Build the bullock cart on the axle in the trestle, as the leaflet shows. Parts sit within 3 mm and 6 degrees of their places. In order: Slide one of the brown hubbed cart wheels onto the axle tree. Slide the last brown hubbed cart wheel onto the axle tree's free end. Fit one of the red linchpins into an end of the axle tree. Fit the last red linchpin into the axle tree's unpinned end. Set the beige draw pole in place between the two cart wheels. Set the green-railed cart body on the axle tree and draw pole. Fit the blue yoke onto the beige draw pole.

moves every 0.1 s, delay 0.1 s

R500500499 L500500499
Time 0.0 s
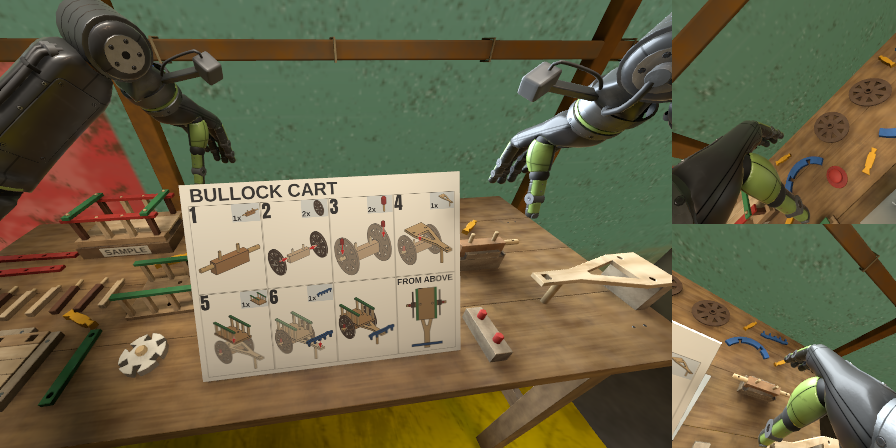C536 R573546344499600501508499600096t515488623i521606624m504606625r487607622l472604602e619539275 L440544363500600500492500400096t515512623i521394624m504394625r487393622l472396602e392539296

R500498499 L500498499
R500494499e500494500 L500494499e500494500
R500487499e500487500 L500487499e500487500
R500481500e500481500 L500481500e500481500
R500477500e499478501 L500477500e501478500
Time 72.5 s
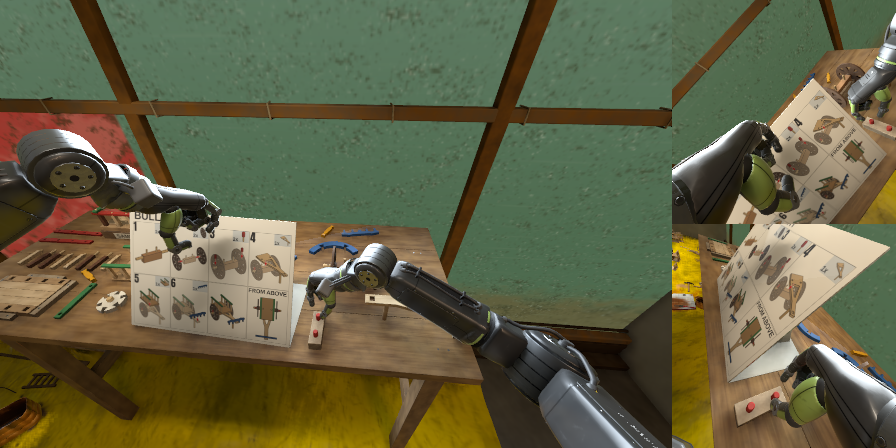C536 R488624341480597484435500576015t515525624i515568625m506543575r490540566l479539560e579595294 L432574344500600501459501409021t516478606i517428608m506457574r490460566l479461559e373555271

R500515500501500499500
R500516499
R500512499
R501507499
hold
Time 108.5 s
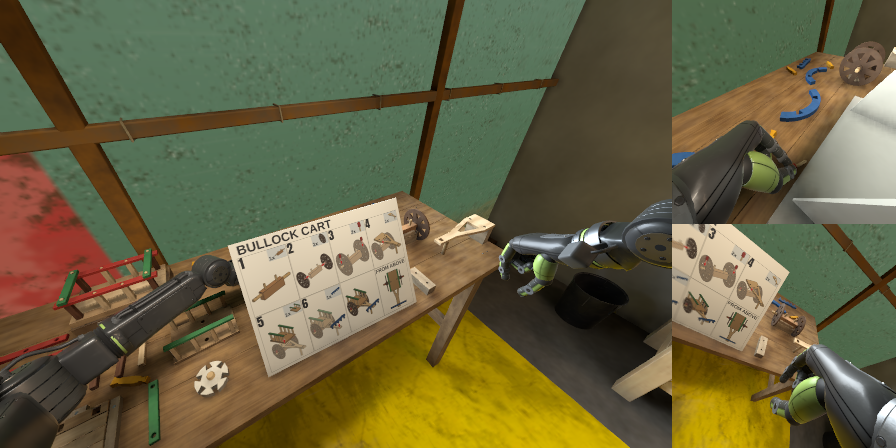C536 R586589331500600500474501596013t515527625i516566625m507544574r490540566l478539560e631565248 L461638370557582492491497400000t519461624i517450624m506455565r490459558l479459552e394596283

L498503500501504502500
L498503501501504502500
L498503501501504502500t496494498
L498503501501505502500i500504498
L499503500501505502500
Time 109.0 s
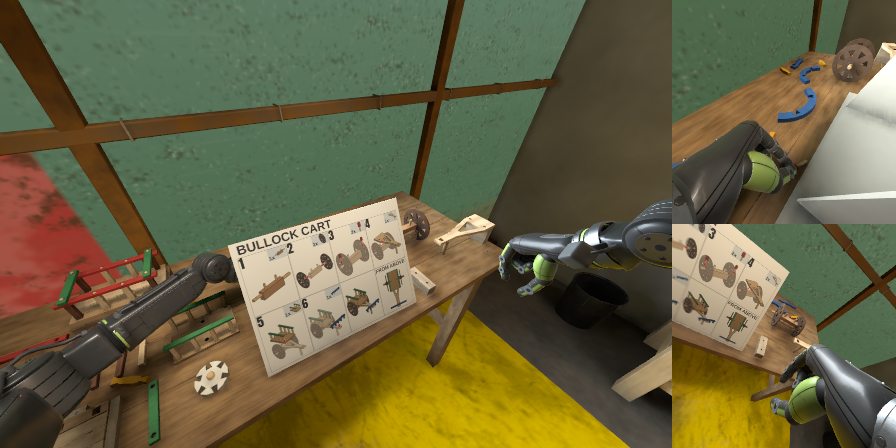C536 R586589331500600500474501596013t515527625i516566625m507544574r490540566l478539560e631565248 L461638371554583490484498401000t519461624i517450625m506455565r490458557l479459552e395595285

L499503500501504503500
L500503500501504502500
L499503500501504502500
L499503500501504502500
L499503500501505502500
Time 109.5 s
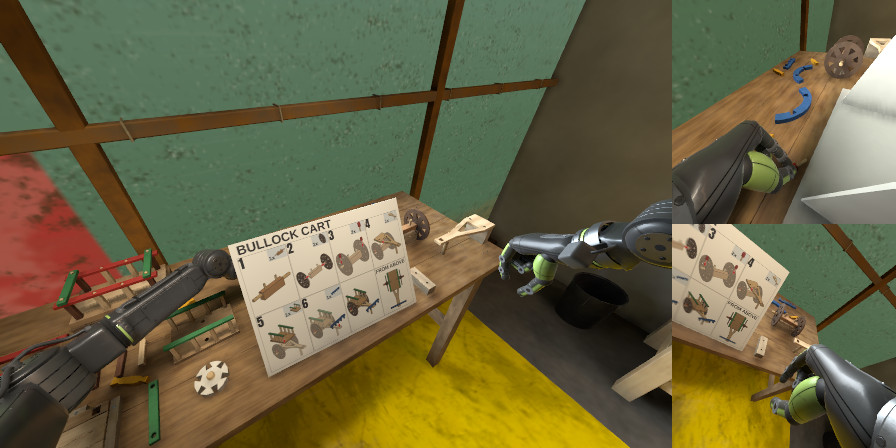C536 R586589331500600500474501596013t515527625i516566625m507544574r490540566l478539560e631565248 L460638372551585487476500403000t519461624i517450624m506455565r490458557l479459552e396595286

L499503500501505502500
L499503501501504502500
L498503501501504502500
L499503500501504502500
L499503500501504502500
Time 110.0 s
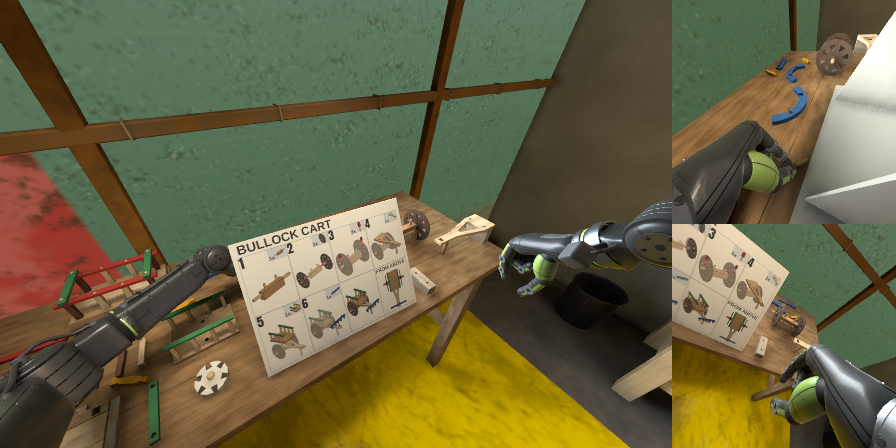C536 R586589331500600500474501596013t515527625i516566625m507544574r490540566l478539560e631565248 L460638372547587485468500405000t519461624i517450624m506455565r490458557l479459552e397594288

hold
L499503499
hold
hold
L499502499t498497499i500502499
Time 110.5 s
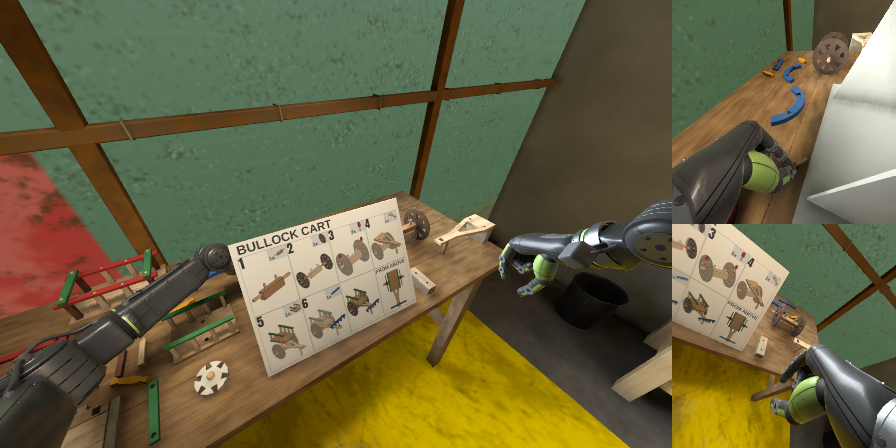C536 R586589331500600499474501596013t515527625i516566625m507544574r490540566l478539560e631565248 L460637372546588484466501406000t519461624i517450624m506455565r490458557l479459552e398594289

L499501499t499500500i500501500
Lt500502500i500498500
L500501499t500505500i500496500
Lt499509500i499488500m500500502r500500502l500500502
L500500499t496511500i498488500m500502504l500501502
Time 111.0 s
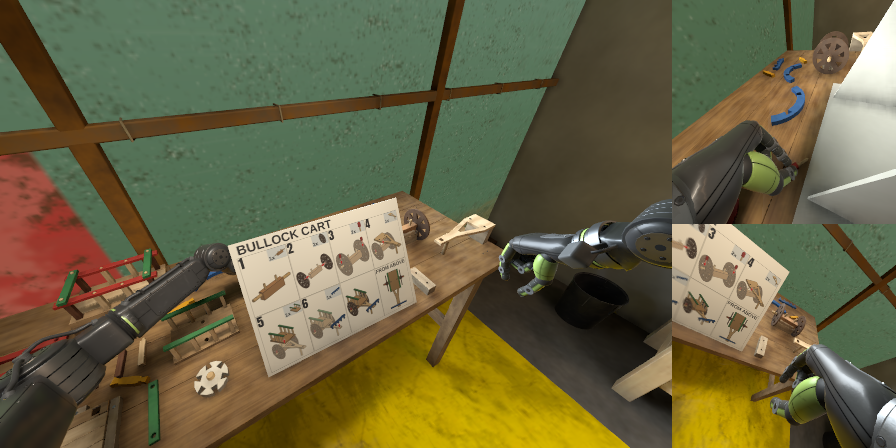C536 R586589331500600499474501596013t515527625i516566625m507544574r490540566l478539560e631565248 L460638372545588484466500406000t519464624i517447624m506455565r490458557l479459552e398594289

Lt495510500i498491501m500501503r500502506l501503503
Lt497502501m500502504l501502503
Lt499498501m500501504r500500504l501501503
Lr500500502
Lt500498500m500500502r500500502l500500502
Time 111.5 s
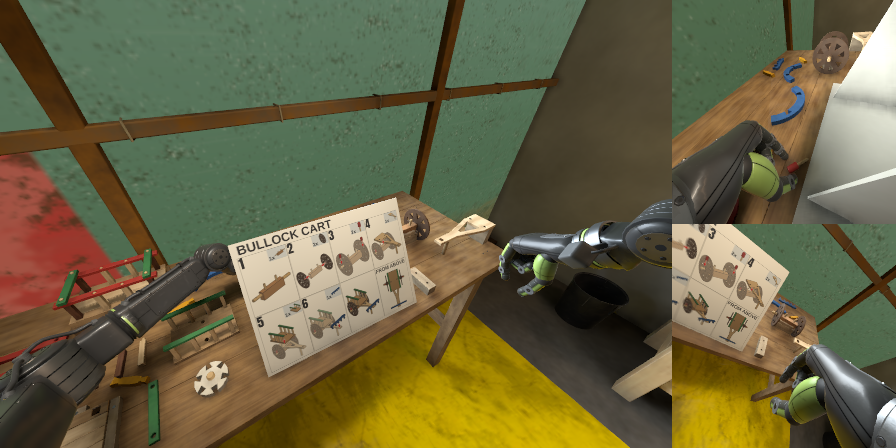C536 R586588331500600499474501596013t515527625i516566625m507544574r490540566l478539560e631565248 L460638372545588484466501406010t515472625i515436625m507458571r490459564l479462557e398594289

Lm500499502
Lr500500502
Ll500499501
Lm499499501
hold
Lm500500501
hold
L501500499500499499500
L501500498500497499500
L501501497500496499500
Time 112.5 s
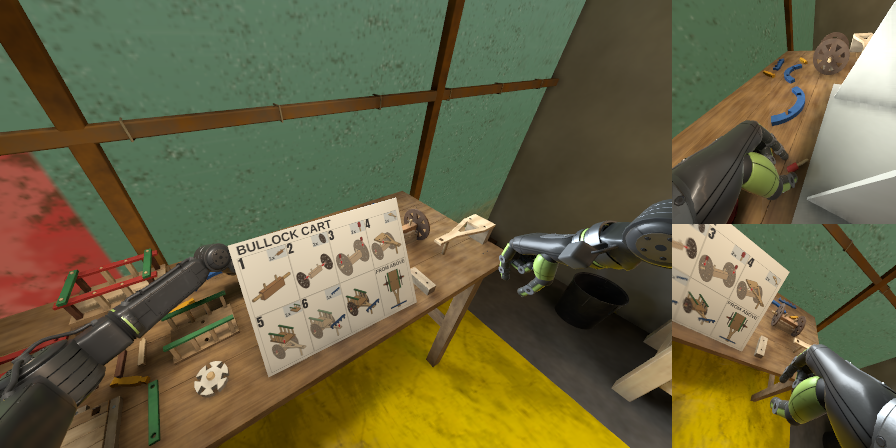C536 R586589331500600499474501596013t515527625i516566625m507544574r490540566l478539560e631565248 L460637372546587484467501406009t515471625i515436625m507457574r490459566l478461559e398594288

L501501497500496499500
L501501498500496499500
L501500498500496499500
L501500498500496499500
L501501498500496498500
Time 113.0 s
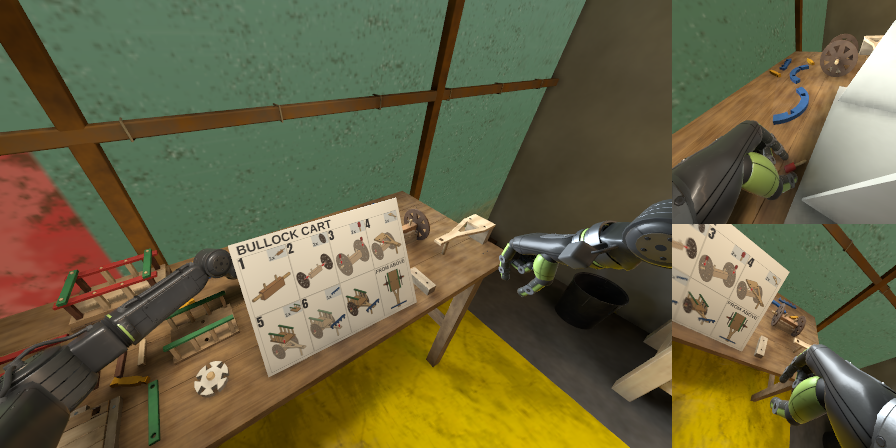C536 R586589331500600499474501596013t515527625i516566625m507544574r490540566l478539560e631565248 L461638371549586488474501403009t515471625i515436625m507457574r490459566l478461559e396595286

L501503498500497499500
L501503498500498499500
hold
hold
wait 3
L501501499
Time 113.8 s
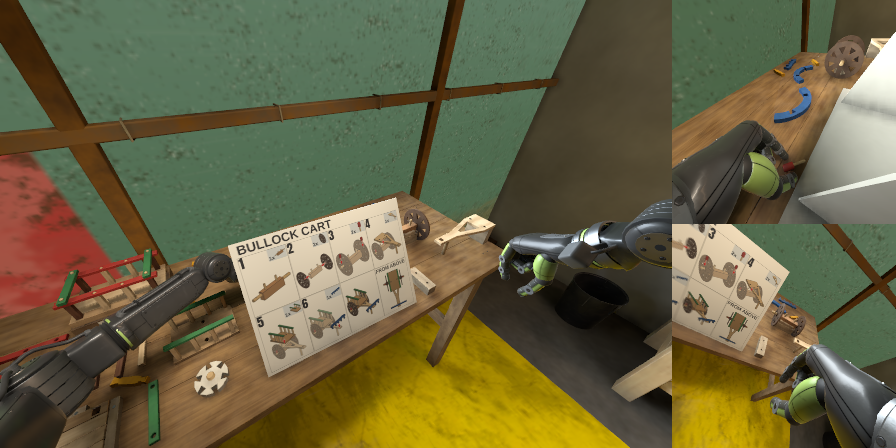C536 R586589331500600499474501596013t515527625i516566625m507544574r490540566l478539560e631565248 L461639371551585490478501402009t515471625i515436625m507457574r490459566l478461559e395595285

Lt499500499
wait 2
L500501499
Lt500497500i501505500
hold
Li501506500
Lt499497500i500505500
Lt499497500i500505500
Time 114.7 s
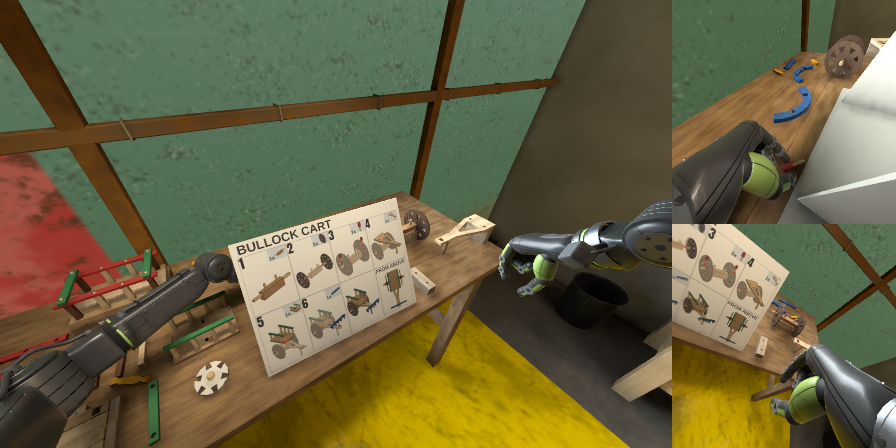C536 R586589331500600499474501596013t515527625i516566625m507544574r490540566l478539560e631565248 L461639371551585490478501402005t516469624i516441626m507457574r490459566l478461559e396596285

Lt499497500i500506500
Lt499496500i501506500
Lt500497499i501504498r500500499
Lt500493498i501507497m500500497r500500497l501500498
Lt500492497i501506497
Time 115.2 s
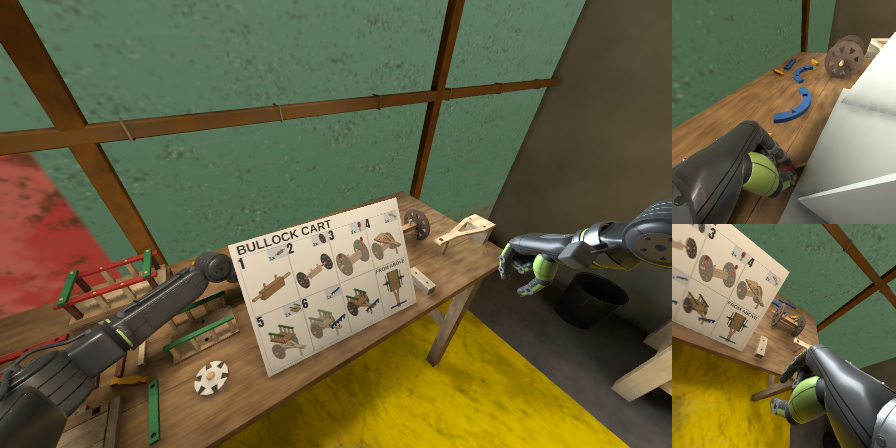C536 R586589331500600499474501596013t515527625i516566625m507544574r490540566l478539560e631565248 L461639371551585490478501402001t516468625i517447626m506457574r490459566l478461559e395596285

Lt500492498i501503498m500500497r500500497l501500497
Li500502498m500500497r500500497
Li500502498m500500497r500500497l500500498
Li500502498m500500497r500500497l500500498
hold
Li500502498m500500497r500499497l500499498
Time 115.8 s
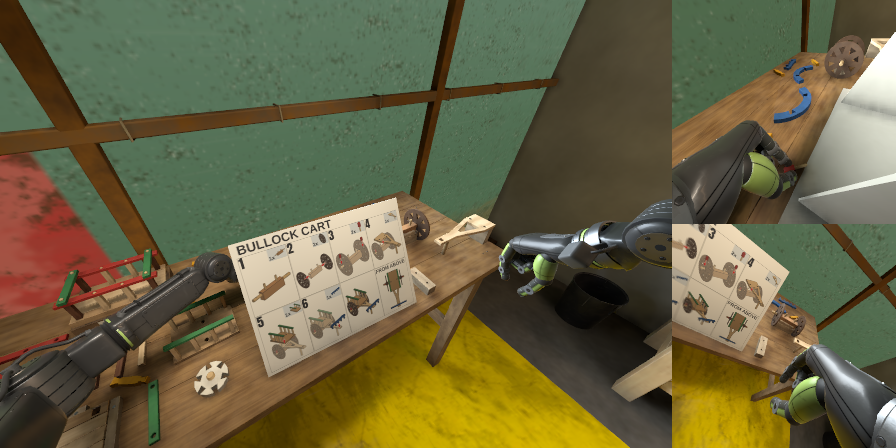C536 R586589331500600499474501596013t515527625i516566625m507544574r490540566l478539560e631565248 L461639371551585490478501402001t516469624i517448626m507457568r490460560l479461555e396596285

hold
hold
L500498499i501502498m500499498r500499499l500499499
L499495500
L498493501t501493498
L497493501t500495499i500502500m500500501
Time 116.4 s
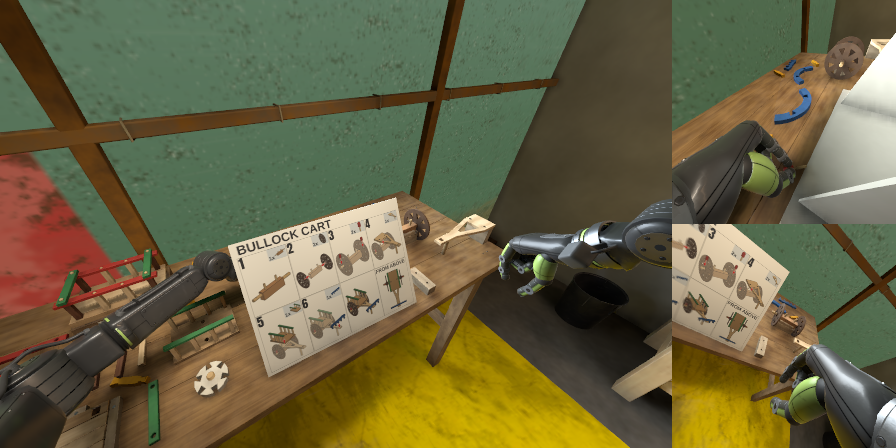C536 R586589331500600499474501596013t515527625i516566625m507544574r490540566l478539560e631565248 L461637371551585490478501402000t516463623i517450624m507456564r490458558l478459552e395595285

L495491502t500499500m500500502r500500501l501501501
L493490502t499499500i500503499m500500502
L492491502t499499501i500500501m500501509r500502508l501502507
L494495501t499498501
L498499500t500497501
